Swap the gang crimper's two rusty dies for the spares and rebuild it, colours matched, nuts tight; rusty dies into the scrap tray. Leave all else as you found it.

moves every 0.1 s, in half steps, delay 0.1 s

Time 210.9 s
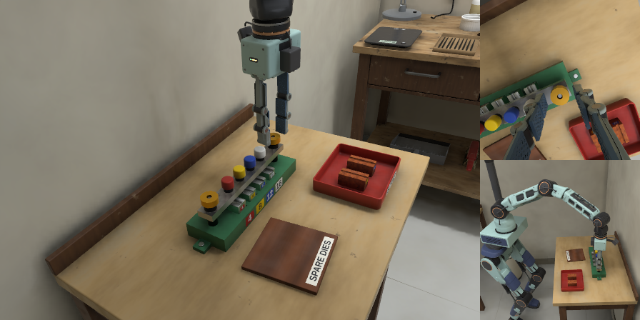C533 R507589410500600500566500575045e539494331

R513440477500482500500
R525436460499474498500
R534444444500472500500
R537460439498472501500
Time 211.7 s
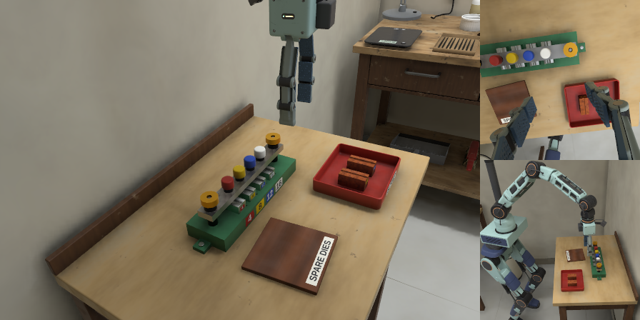C533 R517569394500600500541500591080e546471315

R510494486
hold
R500500500500500500500
hold
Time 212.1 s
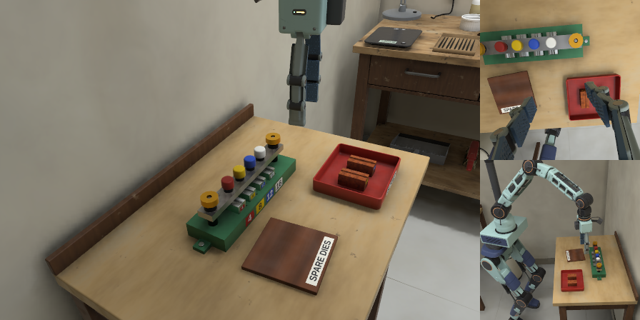C533 R520568390500600500537500593080e548468313

hold
hold
hold
hold
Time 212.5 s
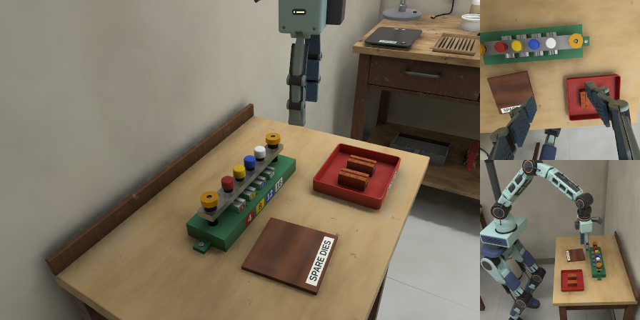C533 R519568391500600500537500593080e548468313

hold
hold
hold
hold
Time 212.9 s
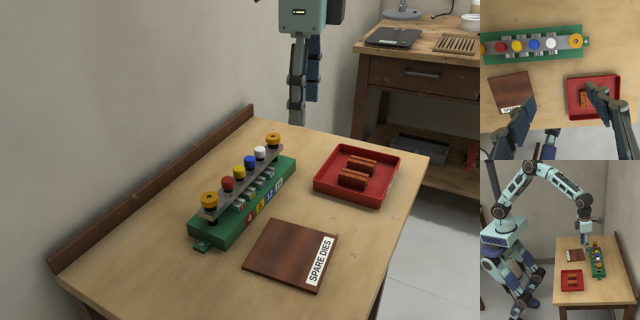C533 R519568391500600500537500593080e548468313

done
